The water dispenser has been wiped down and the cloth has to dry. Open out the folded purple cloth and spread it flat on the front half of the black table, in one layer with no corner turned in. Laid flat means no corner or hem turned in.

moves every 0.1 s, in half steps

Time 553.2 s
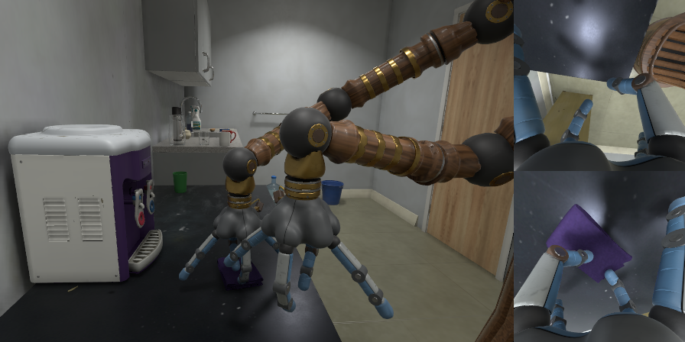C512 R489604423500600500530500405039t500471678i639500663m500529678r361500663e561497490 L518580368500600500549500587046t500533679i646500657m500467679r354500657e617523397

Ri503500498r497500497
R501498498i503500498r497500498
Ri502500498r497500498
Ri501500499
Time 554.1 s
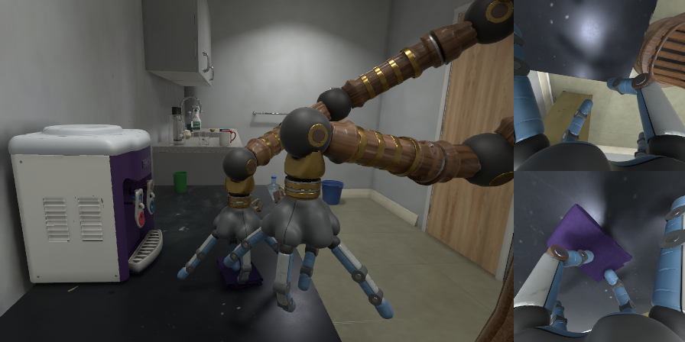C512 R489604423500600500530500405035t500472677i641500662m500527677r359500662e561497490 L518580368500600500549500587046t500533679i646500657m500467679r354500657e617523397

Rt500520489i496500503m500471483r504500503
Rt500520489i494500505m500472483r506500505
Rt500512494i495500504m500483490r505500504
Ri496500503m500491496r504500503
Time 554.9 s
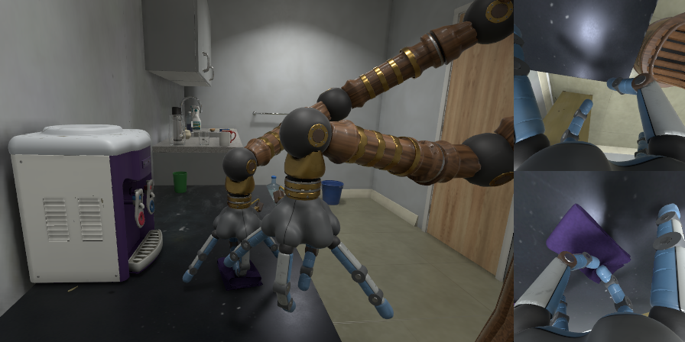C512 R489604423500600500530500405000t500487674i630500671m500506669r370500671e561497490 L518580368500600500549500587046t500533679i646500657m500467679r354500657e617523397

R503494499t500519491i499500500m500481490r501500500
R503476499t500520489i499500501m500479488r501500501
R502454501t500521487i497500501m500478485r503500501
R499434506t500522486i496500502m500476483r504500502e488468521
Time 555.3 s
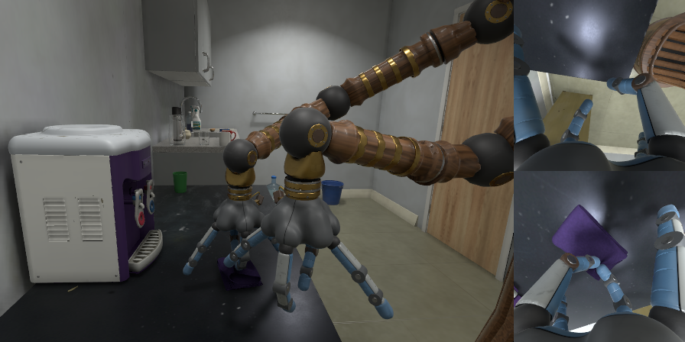C512 R489597423500600500530500405000t500488677i627500672m500506673r373500672e561495492 L518580368501600500549500587046t500533679i646500657m500467679r354500657e617523397

R498424514i497500502r503500502
R493426530i495500503m500475482r505500503
R487434543
R483444556i499500501r501500501
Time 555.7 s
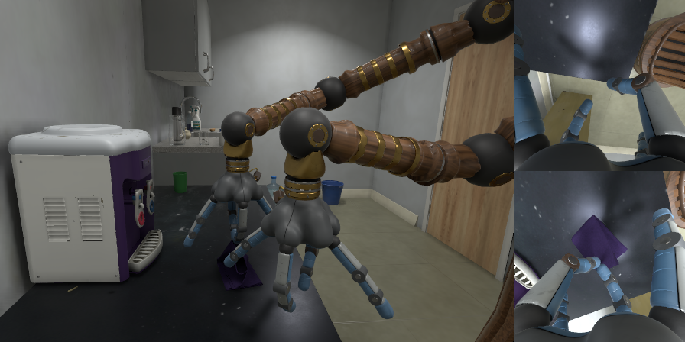C512 R487582431499600500530500405000t500489677i622500675m500507674r378500675e560488501 L518580368500600500549500587046t500533679i646500657m500467679r354500657e617523397

R482456564i499500500r501500500
R479476570i501500499r499500499e505480528
R479498572i503500498r497500498e505486522
R479520570i499500500r501500500
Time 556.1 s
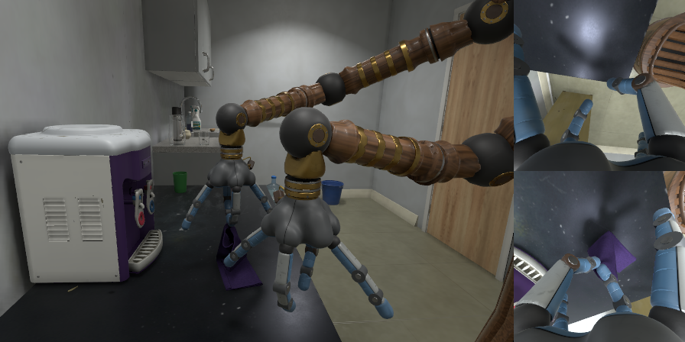C512 R482579447500600500530500405000t500489677i624500674m500507674r376500674e562484509 L518580368500600500549500587046t500533679i646500657m500467679r354500657e617523397

R479536565
R481546562i497500501r503500501
R485554557i497500501r503500501
R489562548i496500502r504500502
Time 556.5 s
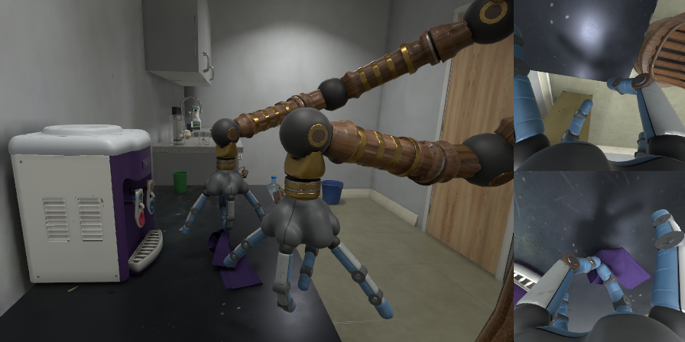C512 R477591461501600500530499405000t500489677i620500675m500507674r380500675e565488509 L518580368500600500549500587046t500533679i646500657m500467679r354500657e617523397

R491564535i496500502r504500502e499524473
R495554522i496500501r504500501e497518472
R498538514
R501520507i499500500r501500500
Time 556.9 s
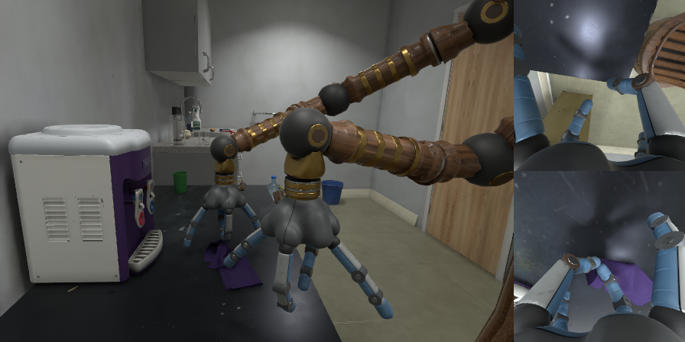C512 R476602466501600500530499405000t500489677i615500677m500507674r385500677e565492505 L518580368500600500549500587046t500533679i646500657m500467679r354500657e617523397

hold
hold
hold
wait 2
R502496496
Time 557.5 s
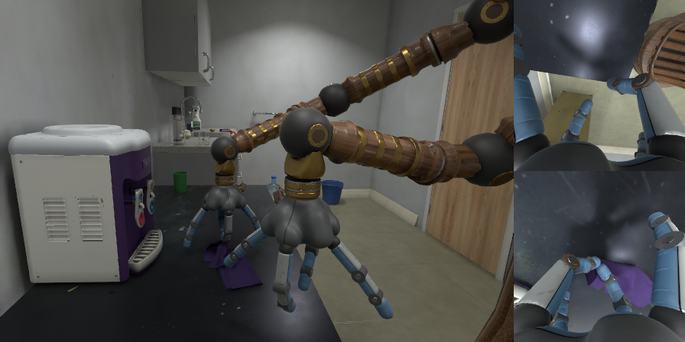C512 R476602466500600500530500405000t500489677i616500677m500507674r384500677e565493505 L518580368500600500549500587046t500533679i646500657m500467679r354500657e617523397

hold
R502496496
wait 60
Rt500516489i505500498m500481486r495500498
R503496499t500499496i517500491m500501497r483500491
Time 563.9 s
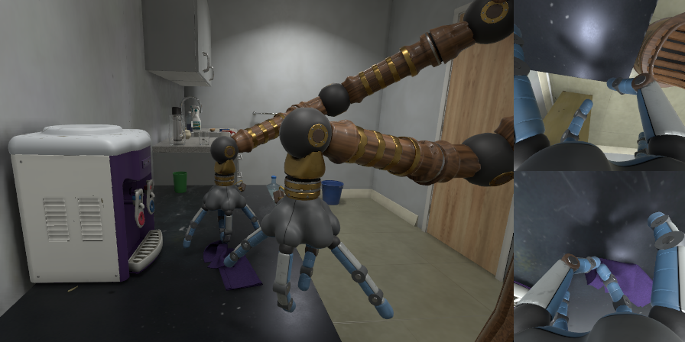C512 R476602466500600500530500405000t500489677i616500677m500507674r384500677e565493505 L518580368500600500549500587046t500533679i646500657m500467679r354500657e617523397

Rt500483501i522500487m500521504r478500487
Rt500480501i524500483m500526505r476500483
Rt500480503i517500488m500526506r483500488
Rt500491502m500513503
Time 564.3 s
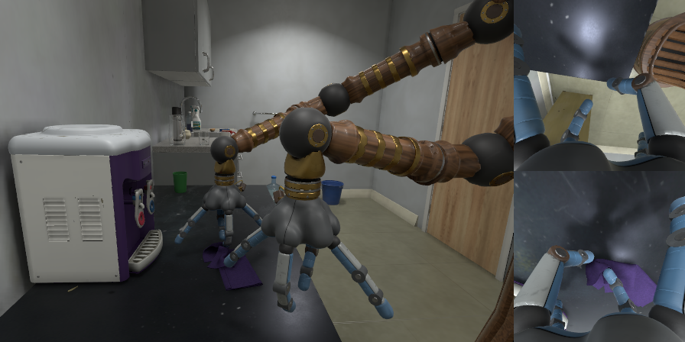C512 R476602466500600500530500405039t500470678i642500660m500529678r358500660e565493505 L518580368500600500549500587046t500533679i646500657m500467679r354500657e617523397

Rm500504501
hold
Rt500501500
R503496497
R503494497
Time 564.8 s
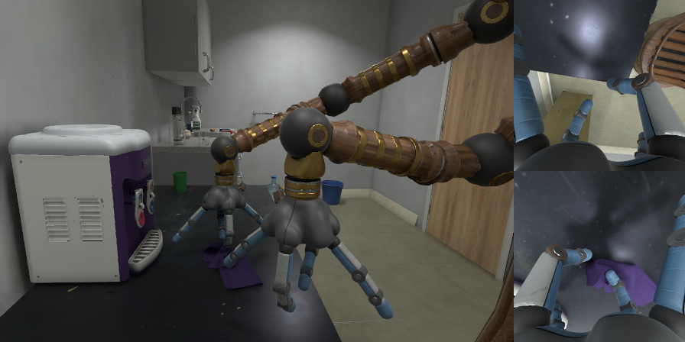C512 R476602465500600500530500405046t500467679i646500657m500533679r354500657e565493505 L518580368500600500549500587046t500533679i646500657m500467679r354500657e617523397

R503494499
R502484501
R500466500
R498450495
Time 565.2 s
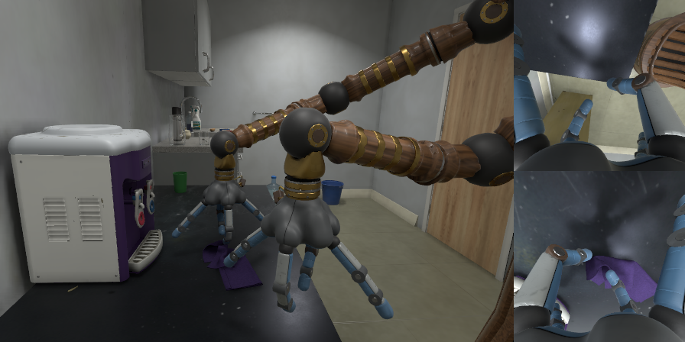C512 R475597466500600500530500405046t500467679i646500657m500533679r354500657e565491507 L518580368501600500549500587046t500533679i646500657m500467679r354500657e617523397

R495440487
R490450469e478474486
R486468450
R481482434
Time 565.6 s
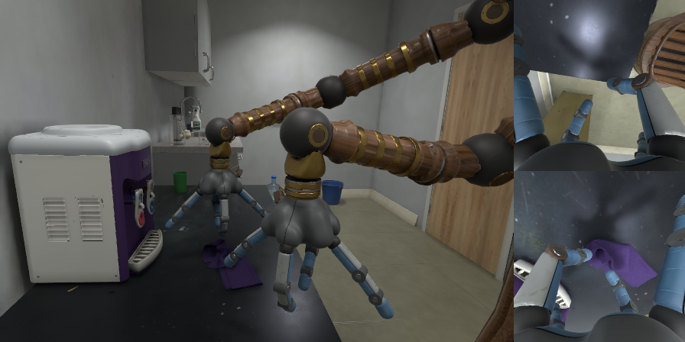C512 R472588458500600500530500405046t500467679i646500657m500533679r354500657e562486506 L518580368500600500549500587046t500533679i646500657m500467679r354500657e617523397

R480486432
R488490453
hold
R503496499
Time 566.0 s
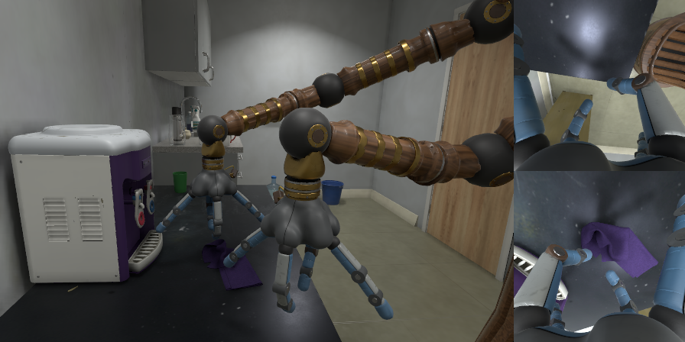C512 R470587450500600500530500405046t500467679i646500657m500533679r354500657e558486498 L518580367500600500549500587046t500533679i646500657m500467679r354500657e617523397

hold
Rt500502500m500499500
R503506493t500506500m500495500
R503518484
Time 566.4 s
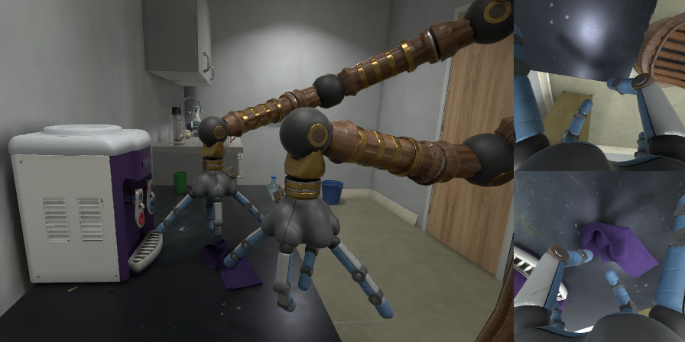C512 R470588449500600500530500405040t500471679i646500657m500530679r354500657e558486498 L518580368500600500549500587046t500533679i646500657m500467679r354500657e617523397

R504528477m500495500
R503534473t500504498i499500501m500495498r501500501
R503540469t500501500i499500500m500498500r501500500
R503540469i500500499r500500499e492514450
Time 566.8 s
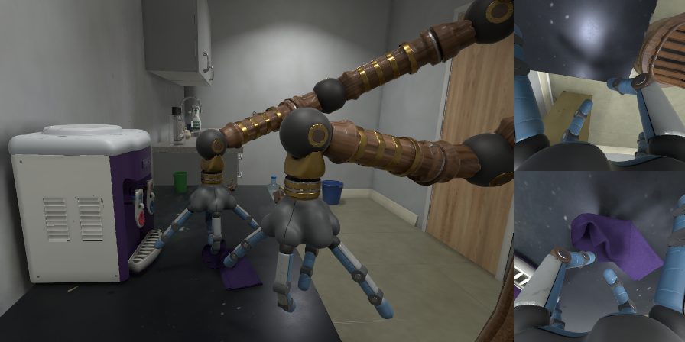C512 R470597443501600500530500405032t500474679i645500658m500526678r355500658e557490490 L518580368500600500549500587046t500533679i646500657m500467679r354500657e617523397

R503532475i501500499r499500499
R504520482
R504510491
R504502495
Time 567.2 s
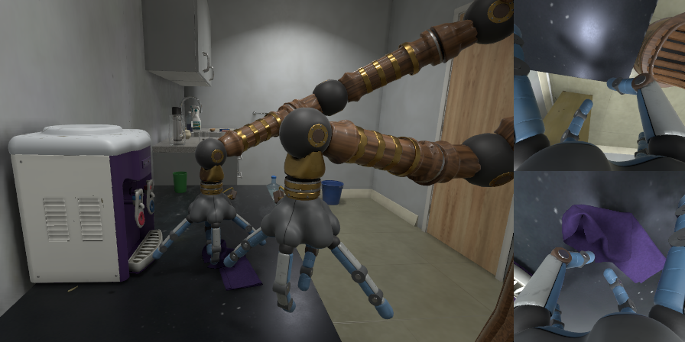C512 R470601440500600500530500405033t500474679i646500657m500526679r354500657e556492485 L518580368500600500549500587046t500533679i646500657m500467679r354500657e618523397

hold
R503498499
hold
hold
R503500497
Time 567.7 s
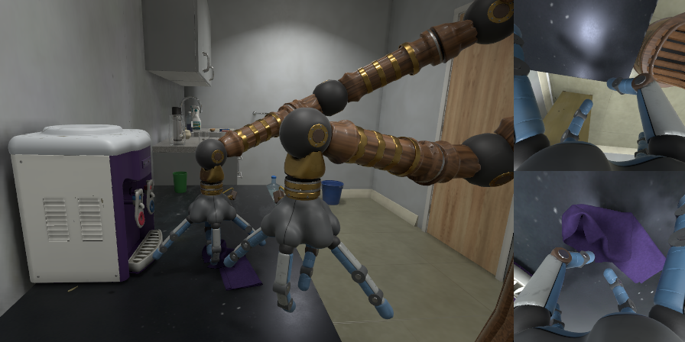C512 R470601440500600500530500405033t500474679i646500657m500526679r354500657e557492485 L518580368500600500549500587046t500533679i646500657m500467679r354500657e617523397

R503504497
R505510498
R505516498
R505516498
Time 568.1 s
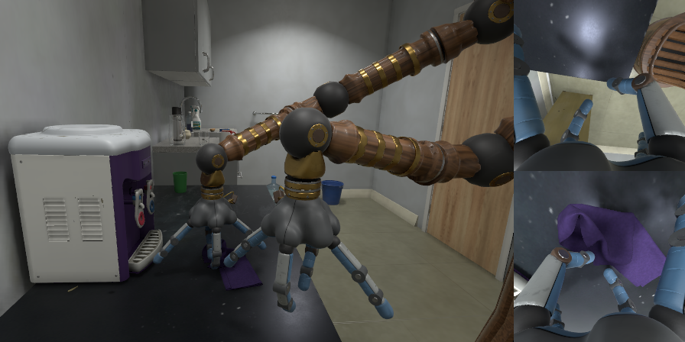C512 R470605440500600500530500405033t500474679i646500657m500526679r354500657e557493483 L518580368500600500549500587046t500533679i646500657m500467679r354500657e617523397

R503512497
R503508497
R503506497
hold
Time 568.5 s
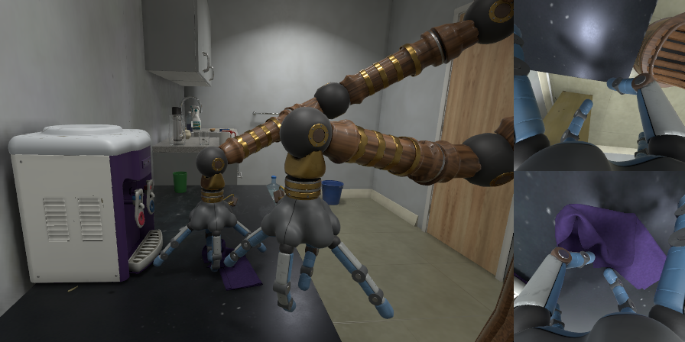C512 R470606440500600500530500405032t500475679i646500657m500526679r354500657e557494482 L518580368500600500549500587046t500533679i646500657m500467679r354500657e617523397

R503504497t500499500
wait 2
Rm500499500
Rt500503501m500495500
hold
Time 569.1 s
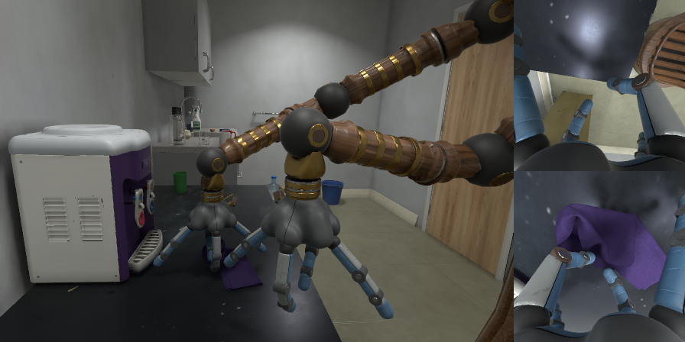C512 R470606440500600501530501405028t500476678i646500657m500524679r354500657e557494481 L518580368500600500549500587046t500533679i646500657m500467679r354500657e617523397

Rt500504501m500495500
Rt500504500m500495500
Rt500504500m500495500
Rt500504500m500495500
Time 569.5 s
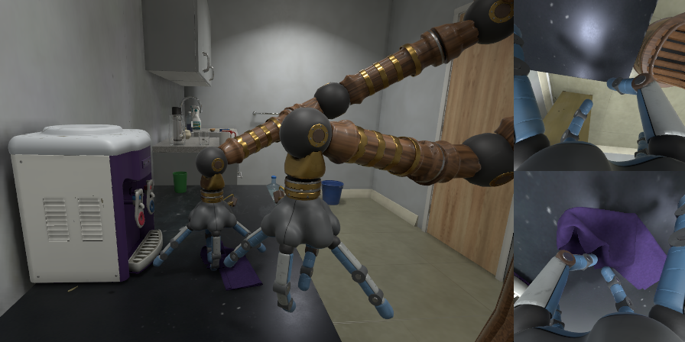C512 R470606440500600501530501405017t500482678i646500657m500518679r354500657e557494481 L518580368500600500549500587046t500533679i646500657m500467679r354500657e617523397

Rt500504501m500495500
Rt500503501m500495500
Rt500504501m500495500
Rt500504501m500494500
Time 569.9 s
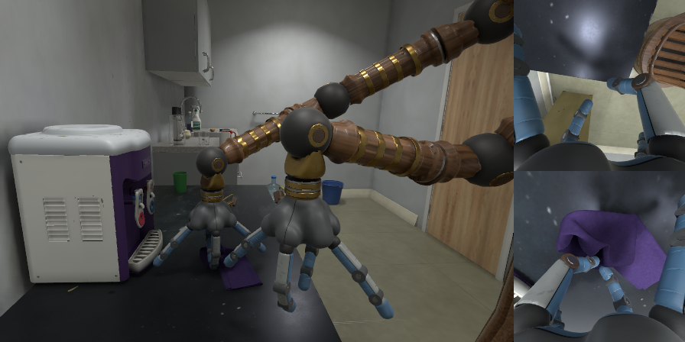C512 R470606440500600500530500405006t500488679i646500657m500513679r354500657e557494481 L518580368500600500549500587046t500533679i646500657m500467679r354500657e617523397

Rt500504500m500494499
Rt500505500m500494499
Rt500499500m500493501
Rm500493501
